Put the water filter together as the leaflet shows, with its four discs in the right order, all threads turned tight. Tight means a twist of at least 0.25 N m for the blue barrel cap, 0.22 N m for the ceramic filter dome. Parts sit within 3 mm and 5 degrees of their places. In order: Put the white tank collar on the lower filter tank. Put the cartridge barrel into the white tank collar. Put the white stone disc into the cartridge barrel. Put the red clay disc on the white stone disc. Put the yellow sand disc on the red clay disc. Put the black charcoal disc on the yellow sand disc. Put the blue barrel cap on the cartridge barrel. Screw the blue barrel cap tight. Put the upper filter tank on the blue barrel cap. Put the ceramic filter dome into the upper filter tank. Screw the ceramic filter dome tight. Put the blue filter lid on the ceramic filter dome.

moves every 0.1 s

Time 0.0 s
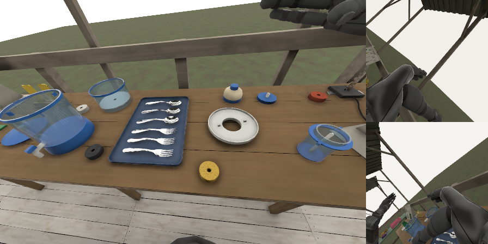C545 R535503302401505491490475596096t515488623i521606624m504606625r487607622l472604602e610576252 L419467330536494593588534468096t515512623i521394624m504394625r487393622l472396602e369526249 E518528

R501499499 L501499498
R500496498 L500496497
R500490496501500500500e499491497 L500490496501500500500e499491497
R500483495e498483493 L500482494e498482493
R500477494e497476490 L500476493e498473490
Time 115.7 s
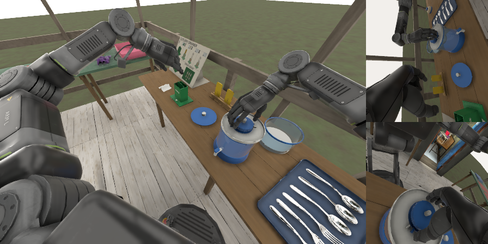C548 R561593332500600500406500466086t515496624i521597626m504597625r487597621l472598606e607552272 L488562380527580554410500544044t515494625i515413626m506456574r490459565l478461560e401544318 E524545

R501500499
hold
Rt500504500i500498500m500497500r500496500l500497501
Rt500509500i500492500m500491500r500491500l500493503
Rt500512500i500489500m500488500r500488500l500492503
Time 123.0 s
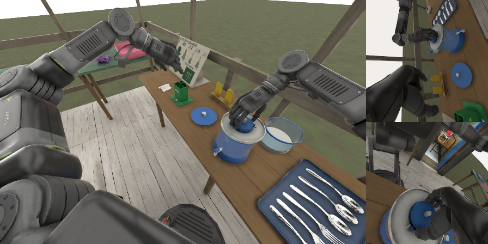C548 R561593333500600500406500466069t515504624i521588626m504588626r488585622l473587609e606552273 L488561380527580554410500544044t515494625i515413626m506456574r490459565l478461560e401544318 E524545

Rt500511500i500498500m500500499
Rt501519499i500494500m500498499
Rt501521499i499491500m500495499
Rt501521499i499488500m501491500r500499500l500499500
R500501499i499487500m501490500r500497500l500497500
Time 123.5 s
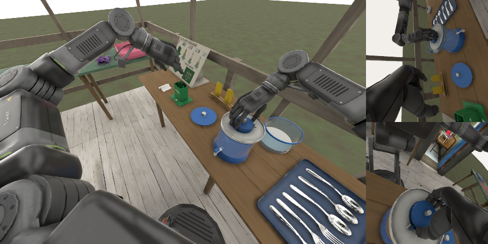C548 R561593333501600500406500466068t515507624i521589625m503590625r488585622l473587610e606552273 L488561380527580554410500544044t515494625i515413626m506456574r490459565l478461560e401544318 E524545

R500502499500505500500
R500502498500516500500
R500502498500529500500
R500502498501541500500t501522498m500492499r500498500e529498471
R500502498501549500500
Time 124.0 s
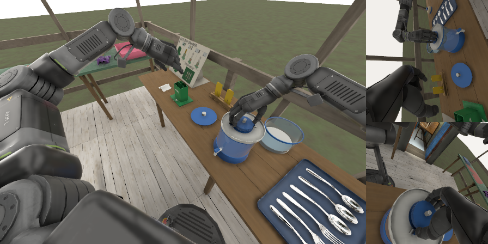C548 R560593333501600500400501500067t515506625i521588626m504589625r488583622l473584610e613553266 L488561380527580554410500544044t515494625i515413626m506456574r490459565l478461560e401544318 E524545

R499501499500552500500
R499501499500551501500e519485473
R499502499500548501500
R499502499501545501500
R499502499500544500500
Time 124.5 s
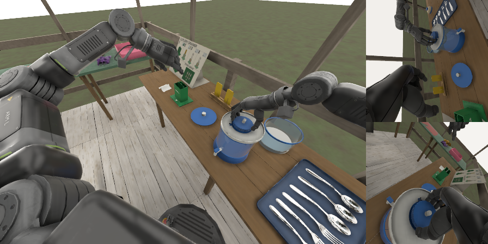C548 R559593333500600500435501576067t515506624i521588626m503589625r487582622l473584610e623545254 L488562381527580554410500544044t515494625i515413626m506456574r490459565l478461560e401544319 E524545

R500502499500543500500
R500502499500545500500
R500502500500547500500
R500502500500550500500
R500502500500552500500
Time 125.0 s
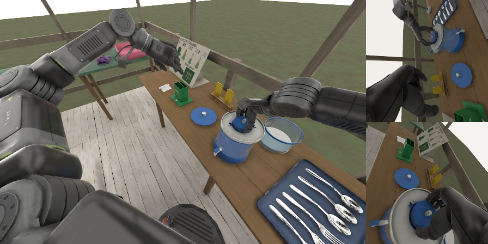C548 R559593334500600500507500600067t515506624i521588626m503589625r487582622l473584610e618538258 L488562381527580554410500544044t515494625i515413626m506456574r490459565l478461560e401544319 E524545

R500502500500553500500
R501502501499553500500e465493535
R501502500499552499500
R501502500499553499500e461496532
R502502499500549499500e464495526
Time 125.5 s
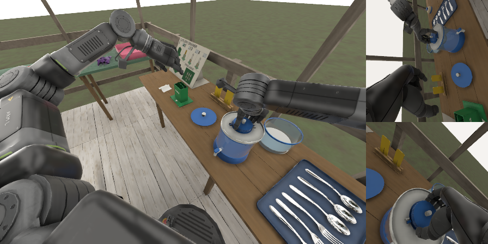C548 R559594335499600500578500563067t515506624i521588626m503589625r487583622l473584610e602536274 L489562381527580554410500544044t515494625i515413626m506456574r490459565l478461560e401545319 E524545

R502502499500541500500e468490519 Le499501500
R501501499500529500500
R501501498499515500500
hold
hold
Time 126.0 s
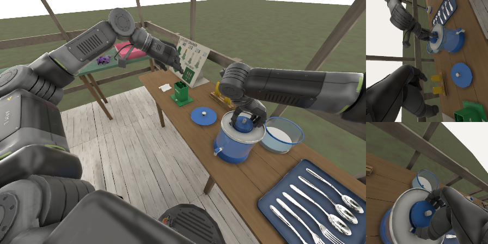C548 R560593335500600500599500516067t515506624i521588626m503589625r487582622l473584610e593532279 L489561380527580554410500544044t515494625i515413626m506456574r490459565l478461560e401544318 E524545

hold
Rt501512500i499494500m501495500
R501500498t500501500i500499500m500499500r500499500
Rt500499500i500501500m500501500r500501500l500501500
R500499499500498500500t500499500i500501500m500502500r500502500l500502500
R500499498500488500500t500499500i500502500m500502500r500503500l500503500e505494495
R500499498500476500500t500498500i500503500m500503500r500504500l500503500
R500498498501463500500t500492500i500508500m500507500r500511500l500507498
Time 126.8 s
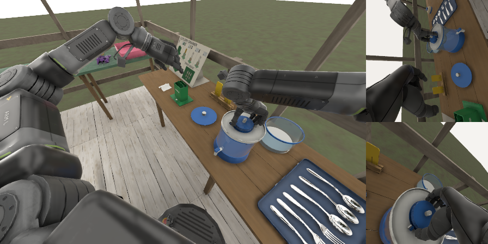C548 R560593334500600499593500537075t515503624i521592626m503593625r487587622l472589609e596530276 L488561380527580554410500544044t515494625i515413626m506456574r490459565l478461560e401544318 E524545

R499498497500454501500t500493500i500506500m500505500r500512500l500509497
R500498497500449501500l500508497e535498471
R500499497500449500500
R500499497501449500500
R500499497501449501500m501500500e531511469
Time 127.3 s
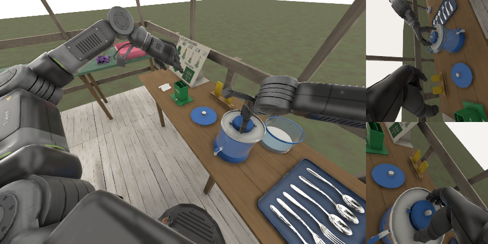C548 R559593333501600499530501595086t515496624i521597626m503597625r487597622l472597606e612531263 L488561380527580554410500544044t515494625i515413626m506456574r490459565l478461560e401544318 E524545

R501499497500449501500
R501498497500450501500e520507475
R502500498501454501500
R502498499501457501500
R502500498500458501500
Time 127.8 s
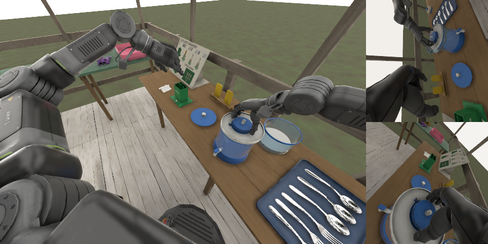C547 R559595333501600499457501590086t515496624i521597626m504597625r487597622l472597606e622538253 L489563381527580554410500544044t515494625i515413626m506456574r490459565l478461560e401544319 E524545

R502498499500459501500e504533503
R502499499500459501500e498545512
R502500498500455500500
R502499499501451500500
R502499499501449500500
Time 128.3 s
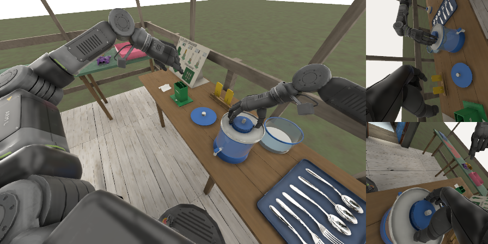C548 R560593333500600500404500527086t515496624i521597626m504597625r487597622l472597606e619553259 L488561380527580554410500544044t515494625i515413626m506456574r490459565l478461560e401544318 E524545

R502500499500449500500
R501499499500455500500e469500534
R501499499500464500500e474493525
R501499499500478499500
hold
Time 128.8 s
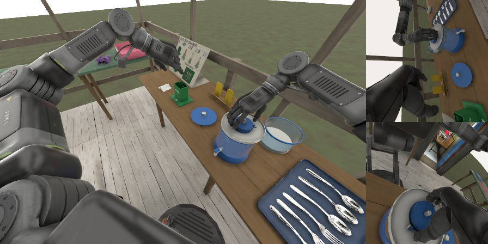C548 R560593332500600500406500466086t515496624i521597626m504597625r487597622l472597606e607553272 L488562380527580554410500544044t515494625i515413626m506456574r490459565l478461560e401544318 E524545

hold
hold
R501499499
Rt500506500i500496500m500495500r500495500l500496502
Rt500511500i500490500m500489500r500490500l500491503
Rt500512500i500489500m500488500r500488500l500489503
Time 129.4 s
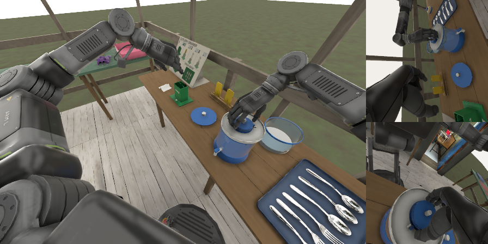C548 R561593333500600500406500466075t515502624i521592626m504592625r487592622l472593608e606553273 L488562380527580554410500544044t515494625i515413626m506456574r490459565l478461560e401544318 E524545

Rt500511500i500489500m500489500r500489500l500492501
Rt500504500i499500500m499500500r500498500l500499500
Rt500516500i499496500m500498499r500501500
Rt501527498i499491500m500495499
Rt501528497i500487500m500492499
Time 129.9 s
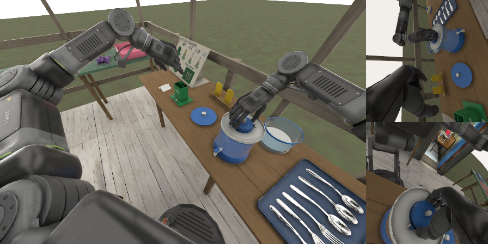C548 R561593333500600500406500467068t515506625i521589626m504590625r487585622l472587609e606553273 L488562380527580554410500544044t515494625i515413626m506456574r490459565l478461560e401544318 E524545

Rt501528496i500484499m500489499r500499500l500499500
R500500498r500498500l500498500
R500501498500505500500
R500501498500516500500
R500501498501530500500m501489499r500496500
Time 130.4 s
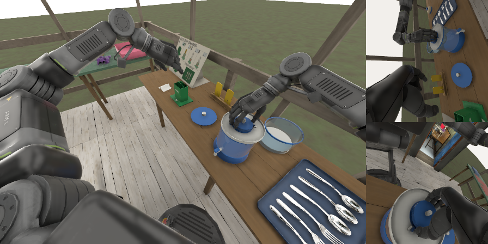C548 R561594333501600500402501480066t515508624i522588625m504589625r487585622l472585609e608553271 L488562380527580554410500544044t515494625i515413626m506456574r490459565l478461560e401544318 E524545

R500501498501542500500e529498471
R499501499500550500500
R499501499500552501500
R499500499500551501500e520484472
R499500499500547501500
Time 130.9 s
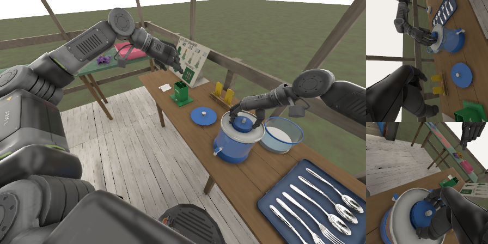C548 R559593333500600499420501560066t514507624i522588625m504589625r487584622l472585609e621550257 L488561380527580554410500544044t515494625i515413626m506456574r490459565l478461560e401544319 E524545

R500501500500545500500
R500501500500544500500
R500500499501543500500
R500501499500544500500e494490507
R500501500500548500500
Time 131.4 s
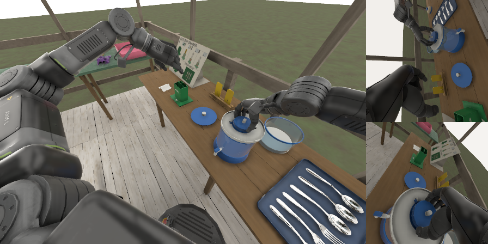C548 R559594333500600499483501599066t515508624i522588625m504589625r487584622l472585609e622541254 L488562381527580554410500544044t515494625i515413626m506456574r490459565l478461560e401544319 E524545

R500501500500550500500
R500501500500552500500
R501501501499552500500e470491533
R501500500499552499500
R502500500499552499500t503528497i498485500e464496533
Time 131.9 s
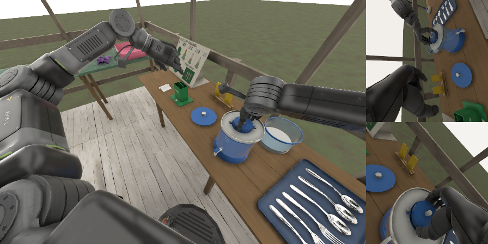C548 R559594334499600500567500575066t515507624i522588625m504589625r487583622l472585609e609537268 L488562381527580554410500544044t515494625i515413626m506456574r490459565l478461560e401544319 E524545

R502501500499553500500e461494531
R502501499499545500500e464486524
R501500498499532499500e473486514
R501500498499521499500t506529496
R501501497499517500500e487498507
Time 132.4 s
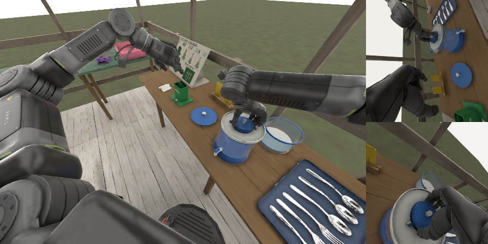C548 R560594335500600500597500524066t511507624i522587626m505589625r487584622l472585609e595533277 L489562380527580554410500544044t515494625i515413626m506456574r490459565l478461560e401544318 E524545

R501500497500513500500t509529496i498486499
R501500497
hold
R501500498499502501500t510529496m499489499
hold
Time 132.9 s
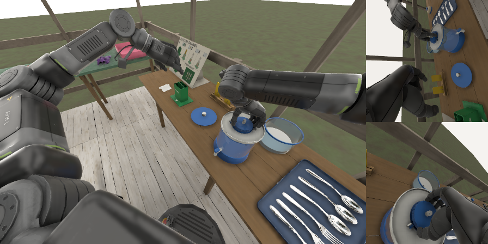C548 R560594335500600501598500517066t513507624i522587626m505589625r487584622l472585609e593532279 L489562380527580554410500544044t515494625i515413626m506456574r490459565l478461560e401544318 E524545

hold
Rt507522498i498490499m499492499r500498500
R501499497t502507500i499497500m500497500r500499500
R501498497t499500500i500501500m500501500r500501500
R501497497500500500500t499499500i500501500m500501500r500502500l500502500
R501497498500490500500t500499500i500502500m500502500r500503500e505494495
R500498498500476500500t500499500i500502500m500503500r500503500l500503500
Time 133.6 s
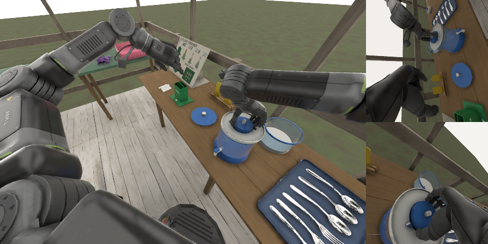C548 R560593334500600500597500526072t514504624i522589625m505591625r487586622l472587609e594531278 L489562380527580554410500544044t515494625i515413626m506456574r490459565l478461560e401544318 E524545

R501498499500463500500t500494500i500505500m500506500r500507500l500506499
R501499498500454501500t501493500i499504500m499504500r500508500l500508498e531496476
R501498499500450501500t501496500i499503500m499501500
R500499498500449500500t501500500
R500499498500448500500e534509469
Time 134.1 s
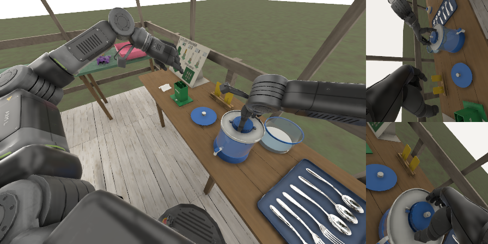C548 R560593334500600499547501588081t515498624i521594625m504595625r487594622l472594607e609530266 L489561380527580554410500544044t515494625i515413626m506456574r490459565l478461560e401544318 E524545

R500499498500449501500m500499500r501501500
R500498499501450501500e527511471
R500499499501450501500e519508477 Le500500500
R501499500501453501500
R501499500500457501500
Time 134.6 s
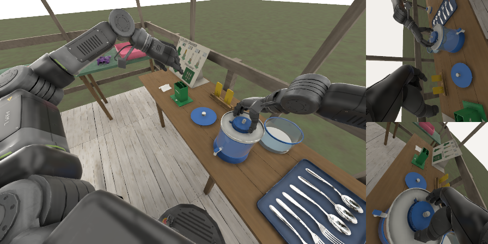C548 R560594334501600499472501596081t515499624i521594625m504595625r488595622l472594607e620535254 L488562381527580554410500544044t515494625i515413626m506456574r490459565l478461560e401544319 E524545

R501498500500461501500
R500499499501465501500
R501492499501473501500e499512505
R501478499500486500500e498496502
R507470497502497501500e501488495
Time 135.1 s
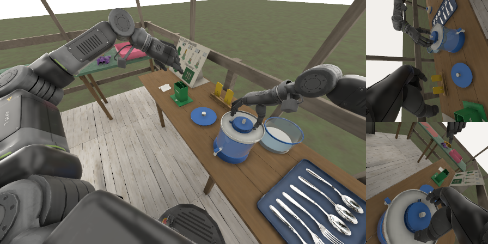C548 R560590335500600500428500569081t515499624i521594625m504594625r488595622l472594607e621541254 L488562380527580554410500544044t515494625i515413626m506456574r490459565l478461560e401544318 E524545

R519474494504505502500e510492481
R535486491507511503500
R547500489509514505500
R554509489510516506500
R554512489510516505500
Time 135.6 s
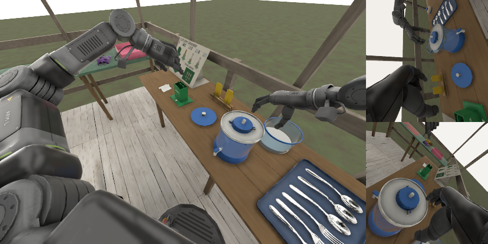C548 R577585332495599512441487580081t515499624i521594625m504594625r488595622l472594607e630543238 L489562381527580554410500544044t515494625i515413626m506456574r490459565l478461560e401544319 E524545

R553513489511517505500e515515452
R552514488511516505500e511513454
R552516488511516505500
R551517489510516505500
R550520489510517505500
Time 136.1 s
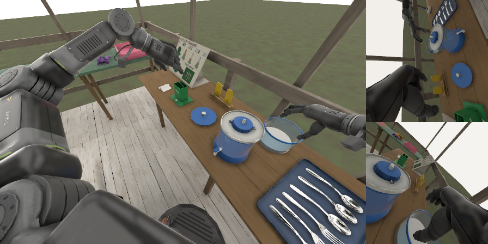C548 R606594327492594534471465589081t515499624i521594625m504594625r488595622l472594607e635550216 L488561381527580554410500544044t515494625i515413626m506456574r490459565l478461560e401544319 E524545

R548521489510516505500
R541523490509514505500
R529524493507510503500
R515525496504505501500
R506526498
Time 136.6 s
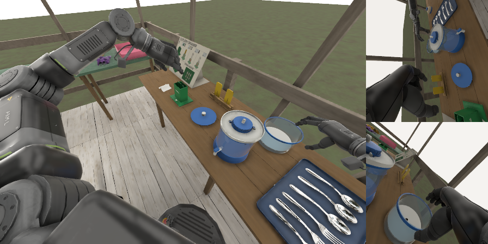C548 R621605324494588546489453588081t515499624i521594625m504594625r488595622l472594607e635556206 L488561381527580554410500544044t515494625i515413626m506456574r490459565l478461560e401544319 E524545

R502522500500501500500
R500511500
hold
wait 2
R500499499
R500500499t500503500i500498500m500498500r500499500l500497501
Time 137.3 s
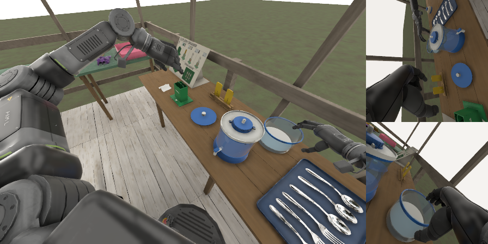C548 R622610324494589546490453588081t515499624i521594625m504594625r488595622l472594607e635558207 L488561381527580554410500544044t515494625i515413626m506456574r490459565l478461560e401544319 E524545

R499504499t500509500i500492500m500492500r500493500l500492502
R499509500t500513500i500488500m500488500r500489500l500488501
R499511500t500513500i500488500m500488500r500489500l500490500
R499512499501500500500t500512500i500488500m500488500r500489500l500493499
R499510499t500510500i500488500m500488500r500488500l500492499
